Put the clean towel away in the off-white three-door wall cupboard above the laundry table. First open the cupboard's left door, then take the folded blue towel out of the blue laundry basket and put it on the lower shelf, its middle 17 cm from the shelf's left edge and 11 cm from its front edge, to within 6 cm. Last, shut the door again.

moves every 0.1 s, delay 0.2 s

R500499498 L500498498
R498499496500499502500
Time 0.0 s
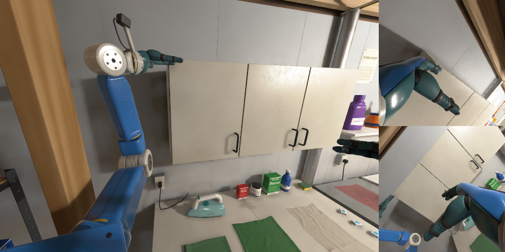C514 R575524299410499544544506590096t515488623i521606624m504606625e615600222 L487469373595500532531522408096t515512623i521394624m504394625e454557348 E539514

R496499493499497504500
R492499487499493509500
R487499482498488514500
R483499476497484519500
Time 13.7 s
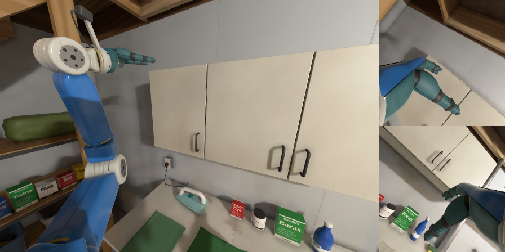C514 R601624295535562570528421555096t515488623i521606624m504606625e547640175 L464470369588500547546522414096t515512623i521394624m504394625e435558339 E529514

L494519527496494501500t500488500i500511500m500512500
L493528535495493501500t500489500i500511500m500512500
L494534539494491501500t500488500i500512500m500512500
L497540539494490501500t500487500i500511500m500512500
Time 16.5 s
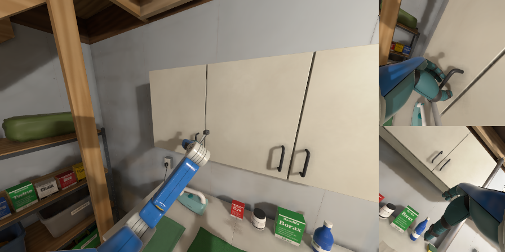C514 R601624295535562570528421555096t515488623i521606624m504606625e547640175 L509563410549531582586500449036t515479625i521428625m504428625e457607328 E529514

hold
hold
L499497497
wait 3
L501499500t500494500i500504500m500505500
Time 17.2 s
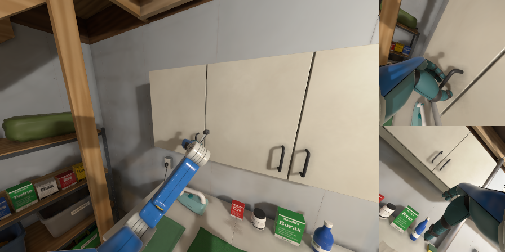C514 R601624295535562570528421555096t515488623i521606624m504606625e547640175 L509562410549531582586500449036t515479625i521428625m504428625e457607328 E529514

L502499501
Lt500494500i500504500m500505500
Lt500495500i500504500m500505500
Lt500495500i500504500m500505500
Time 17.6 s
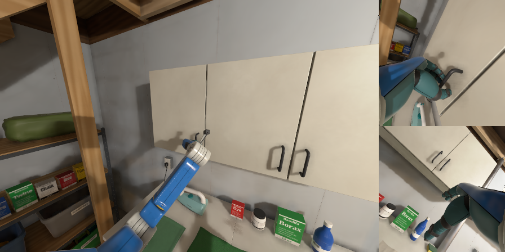C514 R601624295535562570528421555096t515488623i521606624m504606625e547640175 L510562411549531582586500449027t515474625i521431625m504432625e457607328 E529514

Lt500496500i500504500m500505500
Lt500495500i500504500m500505500
Lt500495500i500504500m500505500
Lt500495500i500505500m500505500
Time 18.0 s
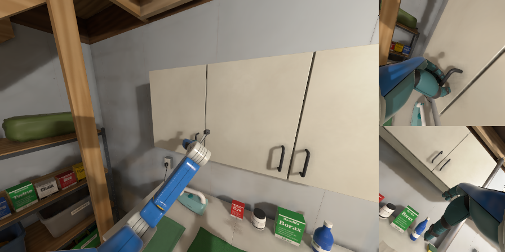C514 R601624295535562570528421555096t515488623i521606624m504606625e547640175 L510562411549531582586500449015t516468625i521437625m504439625e457607328 E529514

Lt500495500i500505500m500505500
Lt499495500i500505500m500505500
Lt499495500i500505500m500506500
Lt500495500i500505500m500500499
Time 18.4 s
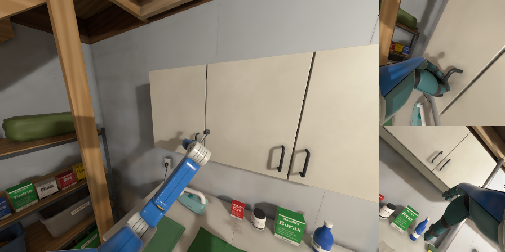C514 R601624295535562570528421555096t515488623i521606624m504606625e547640175 L510562411549531582586500449005t516462625i521442625m504444626e457607328 E529514

Lt500499500i500505500m500499499
Lt501492497i500503498m500504498
L499499498t502481492i499510495m500510497
L498499496t504471485i498517491m501513494
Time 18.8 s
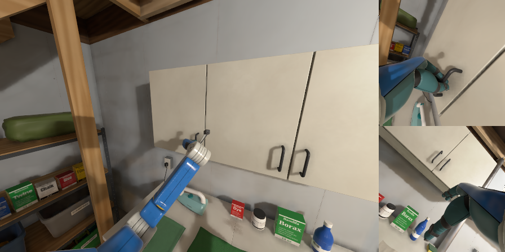C514 R601624295535562570528421555096t515488623i521606624m504606625e547640175 L510563411549531582586500449000t515459625i521447626m504445625e457607328 E529514

L495498494t504470484i498518491m501512494
L490498488500501500500t504472485
L484497482500503500500t503474486i494515492
L476498475501504499500
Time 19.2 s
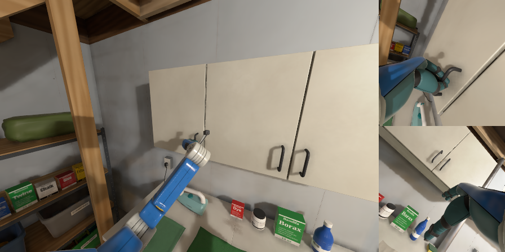C514 R601624295535562570528421555096t515488623i521606624m504606625e546640175 L509563409549531582586500448000t515454623i525450624m505449625e456607327 E529514

L470498471501505499500t505474487i496516492e472514488
L465498468501506499500e466514485
L461498468501507499500t505473486i497517491e463515482
L457499469501507499500i498517491e462516478
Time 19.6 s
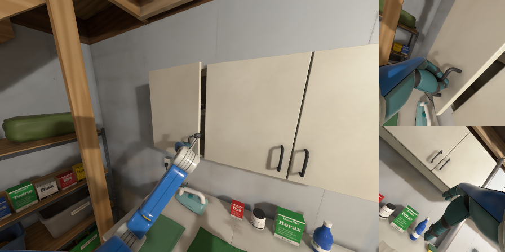C514 R601624295535562571528421555096t515488623i521606624m504606625e546640175 L499562398555529578581500442000t514454623i522449624m505450624e445614323 E529514

L455499471501507499500e462515475
L454500473502507498500e461514470
L453499475502507498500
L452499477501507499500
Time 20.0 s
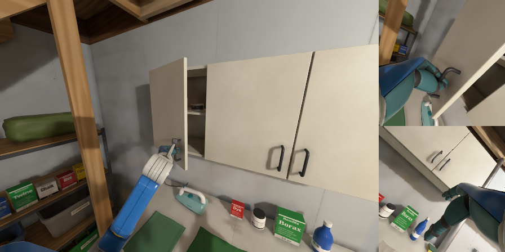C514 R601624295535562571528421555096t515488623i521606624m504606625e547640175 L482562386564526572575500434000t513453622i520449624m504450624e430620312 E529514

L452499479501508499500t506474486
L451499483501508499500
L451499486501507499500
L450499489502507498500e476503465
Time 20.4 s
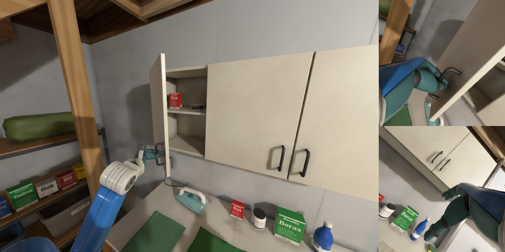C514 R601624295535562571528421555096t515488623i521606624m504606625e547640175 L466562378571524566568500427000t513453622i520449624m504450624e420623302 E529514

L450499492502507498500t505478488i499515493m500507496
L449499495501507498500t505478489i499514493
L449498497501507498500t505477487i497515492m501508495
L450498500501507498500t504485493i497510495m501506497
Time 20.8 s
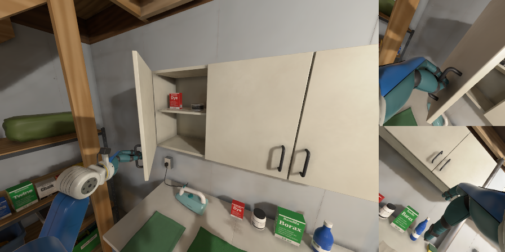C514 R601624295535562570528421555096t515488623i521606624m504606625e547640176 L445563374578522559561500421000t514451621i524451624m504450624e410625287 E529514

L451499504502507499500t506485493m501508496
L451499507502507499500t505482491i499514494m501509496
L452498509501507498500
L453498512501507498500t504489495i498509496m501506497
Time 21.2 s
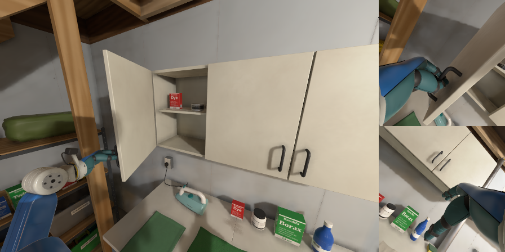C514 R601624295535562570528421555096t515488623i521606624m504606625e547640175 L424563375584519551552500415000t513449621i522449624m504449625e403623281 E529514

L453498514501506498500i497510495m500507496
L454498517501506499500t504485493i497512494m500508496
L456498519501506499500t504482491i497514493m500509496
L462498518501506499500t505479489i498516492m501510495
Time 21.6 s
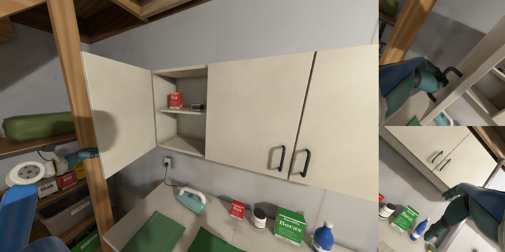C514 R601624295535562570528421555096t515488623i521606624m504606625e547640175 L402562382590516541541500409000t513450621i522449624m504449625e397613287 E529514

L468499515500504499500t506478488i499517491
L477499510500503499500i501518491
L485498504
L492498499m500511494
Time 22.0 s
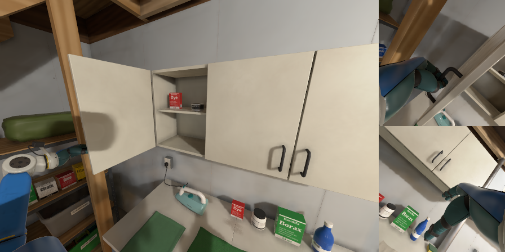C514 R601624294535562570528421555096t515488623i521606624m504606625e547640174 L390562390593514534534500406000t513449621i521449624m505448625e393603294 E529514

L496498496
hold
hold
L498498496500500500500
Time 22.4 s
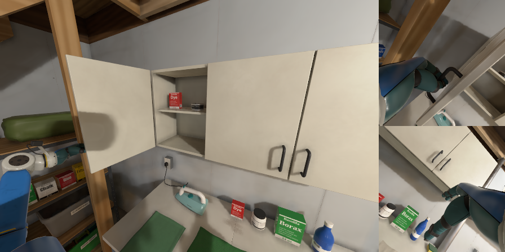C514 R601624294535562570528421555096t515488623i521606624m504606625e547640174 L388562391593514533534500406000t513449621i521449624m504448625e393602295 E529514

hold
hold
hold
Lt505481490i499515493m501509495
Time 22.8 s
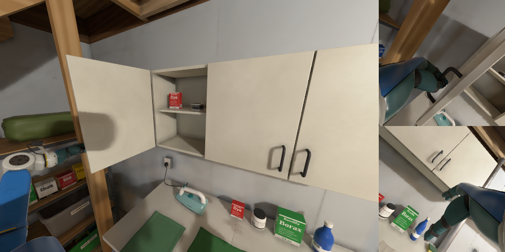C514 R601624294535562570528421555096t515488623i521606624m504606625e547640174 L388562391593514533533500406000t513449621i521449624m504448625e393601296 E529514

Lt502492496i500506497m501504498
Lt500501499i500499500m500499500
Lt499504499i500497500m500497500
Lt499506500i501495501m499495501
Lt499519502i501485501m499487501
Lt500521503i501483500
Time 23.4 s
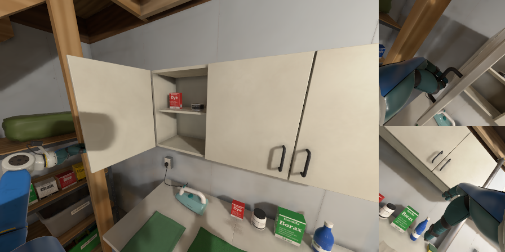C514 R601624295535562570528421555096t515488623i521606624m504606625e548640175 L388562391593513533533500406000t513451620i522444625m503446625e393601296 E529514

Lt501517503i499489500m501491500
Lt502511502i499499500
Lt502505501
hold
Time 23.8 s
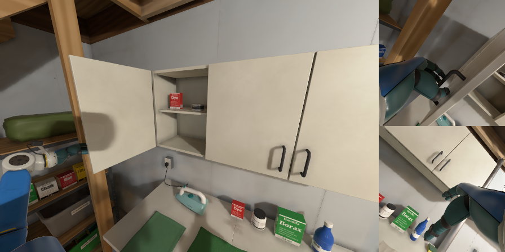C514 R601624295535562570528421555096t515488623i521606624m504606625e548640175 L388562391593514533534500406025t513471623i522429625m503433626e394602296 E529514

L498498497t501500501i499502500
L493497495m500500499
L485496494i500501500
L479496492
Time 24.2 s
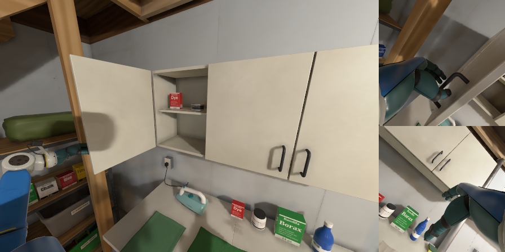C514 R601624295535562570528421555096t515488623i521606624m504606625e548640175 L387562391593514533534500406027t515474625i521433626m504433626e393601296 E529514

L478498487500497502500
L482500480501494504500
L492505470502490507500
L503510461503486510500
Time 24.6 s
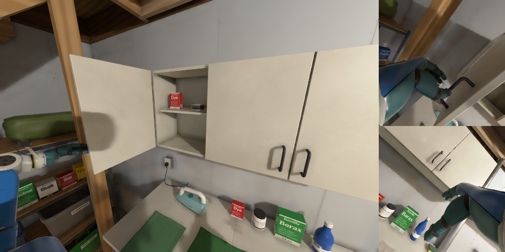C514 R601624295535562570528421555096t515488623i521606624m504606625e548640175 L379562387592515536536501407026t515474625i521433626m504433625e391598295 E529514

L514516452504482514500
L523519447505480516500
L530520449505481516500
L535521453506483517500
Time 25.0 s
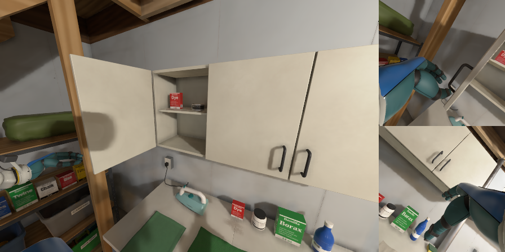C514 R602624295535562570528421555096t515488623i521606624m504606625e548640175 L380568372578527556555512417026t515474625i521433626m504433625e394612280 E529514

L540521464506488517500
L546522475506494517500
L552522490506501516500
L557522499505506516500
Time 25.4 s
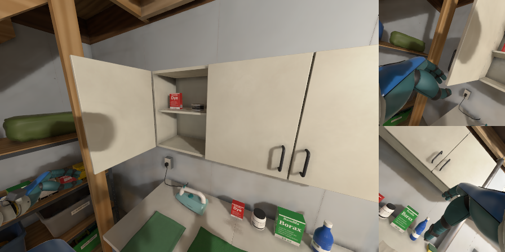C514 R601624295535562570528421555096t515488623i521606624m504606625e548640176 L393578356555538574567533433026t515474625i521433626m504433625e408631259 E529514

L560521505505508516500e538515490
L561521506505509516500e533511487
L562520506506509516500e514502475
L561520504505509516500e490492466
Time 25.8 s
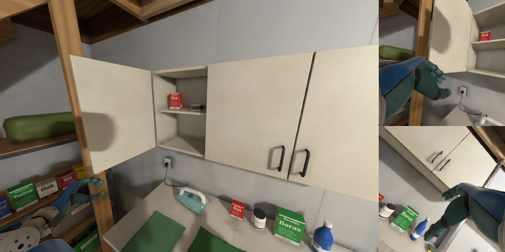C514 R601624295535562570528421555096t515488623i521606624m504606625e547640176 L417588356551544574552553433026t515474625i521433626m504433625e425639251 E529514

L561521503505510516500e477486470
L560521504505510516500e473485481
L560522505505510516500e479490494
L561523506505509516500e494499505
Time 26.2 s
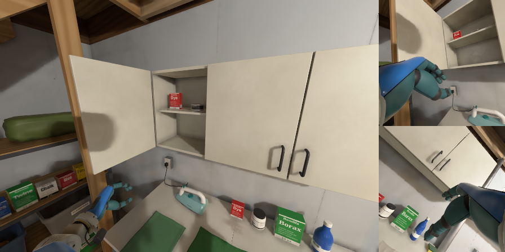C514 R601624295535562570528421555096t515488623i521606624m504606625e547640176 L442597358549550571529568432026t515474625i521433626m504433625e425638241 E529514

L562523507505509517500e502504513
L562522506505509517500e503505518
L562521505505510516500e507507521
L560521505505510516500
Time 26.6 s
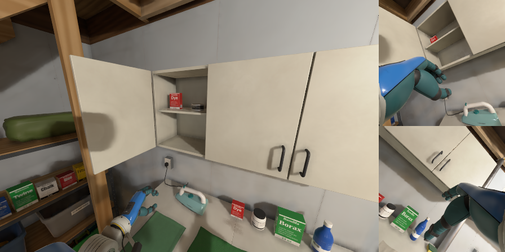C514 R601624295535562570528421555096t515488623i521606624m504606625e547640176 L467607360545556570504577436026t515474625i521433626m504433625e423637241 E529514

L555518504505509515500
L547516503504507513500
L534512502503505509500
L522507501502504506500
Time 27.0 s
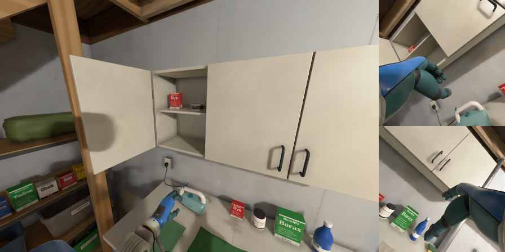C514 R601624295535562570528421555096t515488623i521606624m504606625e547640176 L491615362540560569479580443026t515474625i521433626m504433625e428640250 E529514

L511503500
L504501499500501501500
L500499499
L499498499
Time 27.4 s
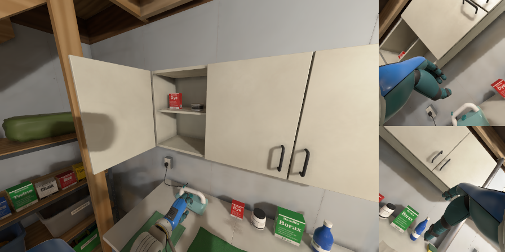C514 R601624295535562570528421555096t515488623i521606624m504606625e547640176 L499619363539561569470579446026t515474625i521433626m504433625e431641254 E529514

hold
hold
E498504
E492524
E481555
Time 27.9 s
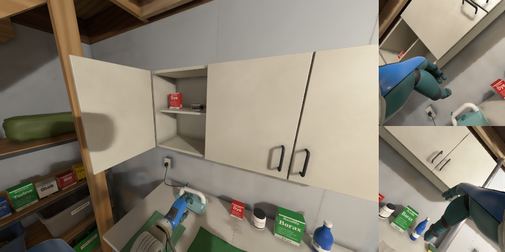C514 R601624295535562570528421555096t515488623i521606624m504606625e547640176 L499618363539561569470579446026t515474625i521433626m504433625e431641254 E529514

E470589
E461613
E459621
E463609
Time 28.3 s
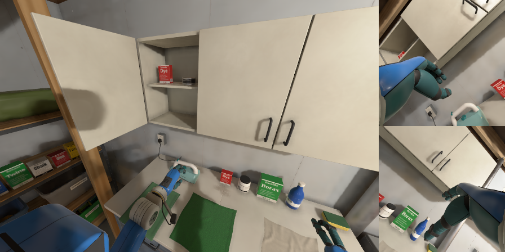C531 R594617306528562574522421558096t515488623i521606624m504606625e552633182 L485612364532561572476579443026t515474625i521433626m504433625e429635248 E523531

E473579
hold
hold
hold
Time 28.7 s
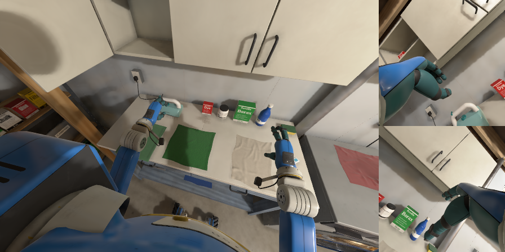C552 R583610322518562577515421560096t515488623i521606624m504606625e557626193 L468604365522561576483579441026t515474625i521433626m504433625e427627243 E516552

hold
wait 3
B500499498
B501498493
B503496486
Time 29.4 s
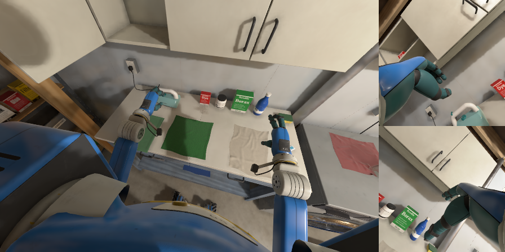C554 R582609323517562577514421560096t515488623i521606624m504606625e558625195 L466603365521561576484579441026t515474625i521433626m504433625e427626243 E515554

B505494479
B506491471
B507488463
B508486456
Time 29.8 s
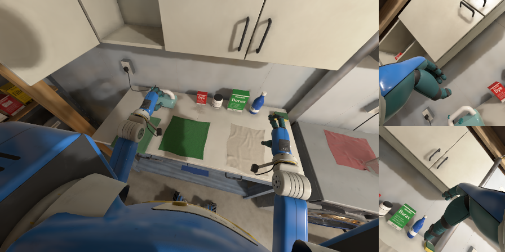C554 R582609323517562577514421560096t515488623i521606624m504606625e559625195 L467603365521561576484579441026t515474625i521433626m504433625e428626243 E515554

B509484450
B510482443
B511480437
B512479432
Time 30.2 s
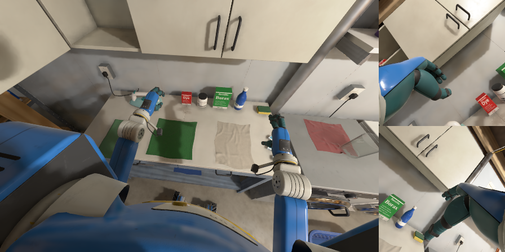C554 R582609323517562577514421560096t515488623i521606624m504606625e559625194 L467604365521561576484579441026t515474625i521433626m504433625e428626243 E515554

B513478428
B513476424
B514474420
B514473417
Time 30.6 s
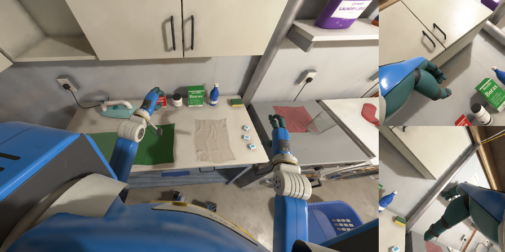C554 R582609323517562577514421560096t515488623i521606624m504606625e559625193 L466604365521561576484579441026t515474625i521433626m504433625e429626245 E515554

B515473414
B515473413
B515473413
B515472413
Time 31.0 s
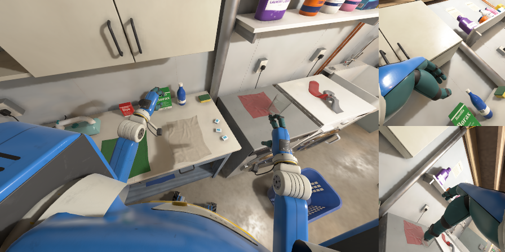C554 R582609323517562577514421560096t515488623i521606624m504606625e559625194 L467604365521561576484579441026t515474625i521433626m504433625e428626242 E515554

B515472413
B515473415
B514473416
B514474420
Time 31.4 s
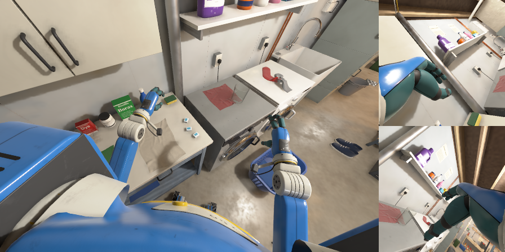C554 R582609323517562577514421560096t515488623i521606624m504606625e558625194 L466604365521562576484579441026t515474625i521433626m504433625e427626242 E515554

B513476423
B513477426
B512478431
B511480437
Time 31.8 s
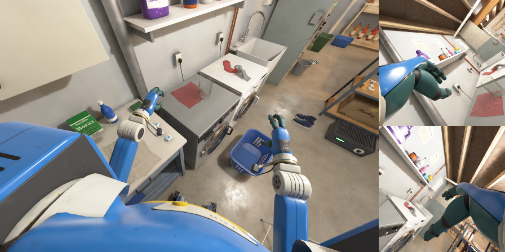C554 R582609323517562577514421560096t515488623i521606624m504606625e558625194 L466603365521562576484579441026t515474625i521433626m504433625e426626242 E515554

B510482442
B510484448
B509486454
B507488461
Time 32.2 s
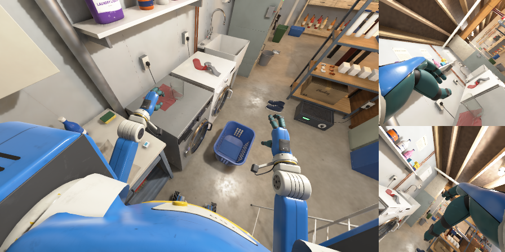C554 R582609323517562577514421560096t515488623i521606624m504606625e558625194 L466603365521562576484579441026t515474625i521433626m504433625e426626243 E515554

B506490468
B504493477
B503495484
B501497492
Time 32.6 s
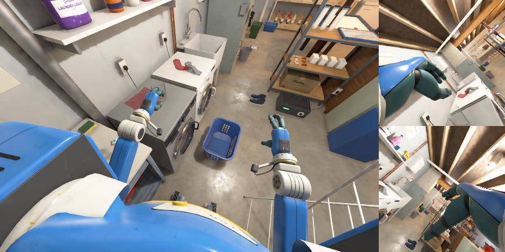C554 R581609323517562577514421560096t515488623i521606624m504606625e557625194 L466603365521562576484579441026t515474625i521433626m504433625e426626243 E515554

hold
hold
hold
hold
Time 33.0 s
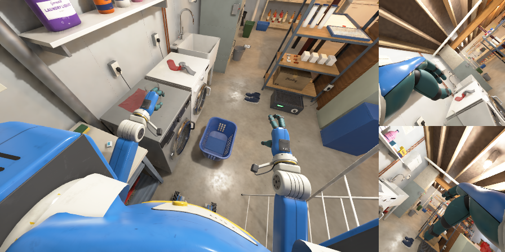C554 R581609323517562577514421560096t515488623i521606624m504606625e557625195 L466603365521562576484579441026t515474625i521433626m504433625e426626243 E515554

hold
hold
hold
B503500498
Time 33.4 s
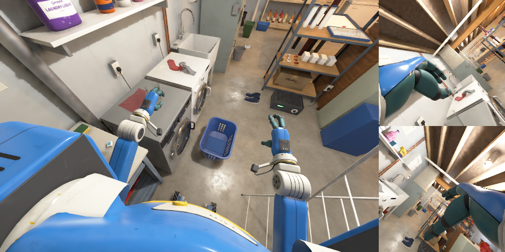C554 R582609323517562577514421560096t515488623i521606624m504606625e558625195 L466603365521561576484579441026t515474625i521433626m504433625e427626243 E515554

B510500495
B519500490
B529499484
B538498478
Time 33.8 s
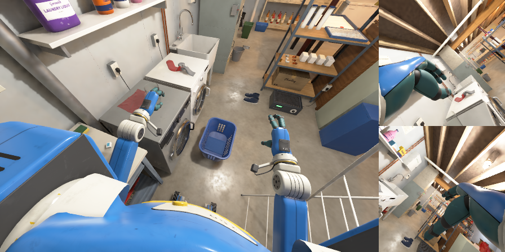C554 R582609324517561577514421560096t515488623i521606624m504606625e558625196 L466603365521561576484579441026t515474625i521433626m504433625e427627243 E515554

B547498474
B555498470
B560497466
B566496463
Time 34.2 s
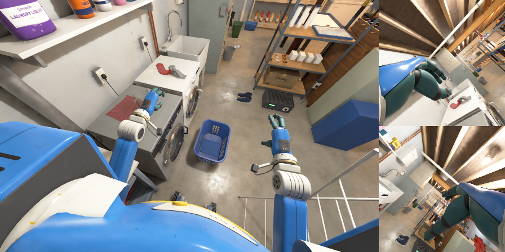C554 R582609324517561577514421560096t515488623i521606624m504606625e558625193 L466603365521561576484579441026t515474625i521433626m504433625e426626240 E515554

B568497462
B571497461
B572496460
B572496460
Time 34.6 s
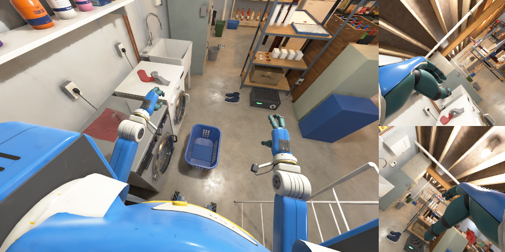C554 R582609323517562577514421560096t515488623i521606624m504606625e558625192 L466603365521561576484579441026t515474625i521433626m504433625e426626238 E515554

B569496461
B565497463
B560497466
B555498470
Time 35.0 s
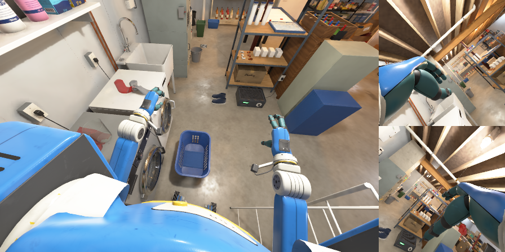C555 R582609323517562577514421560096t515488623i521606624m504606625e558625191 L466604365521562576484579440026t515474625i521433626m504433625e426626238 E515554

B546498475
B538498479
B528499484
B519500489
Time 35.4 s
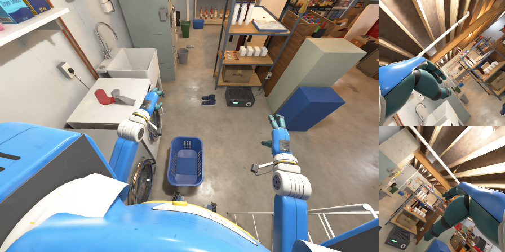C555 R582609323517562577514421560096t515488623i521606624m504606625e557625192 L466604364521562576484579440026t515474625i521433626m504433625e426626239 E515554

B509500495
hold
hold
hold
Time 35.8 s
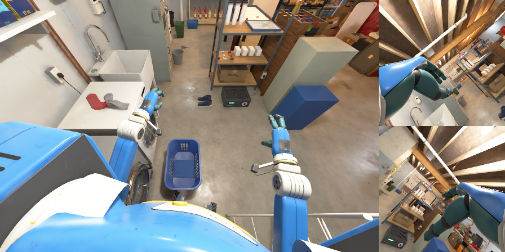C555 R581609323517562577514421560096t515488623i521606624m504606625e557625193 L466604364521562576484579440026t515474625i521433626m504433625e426626241 E515554

hold
hold
hold
hold
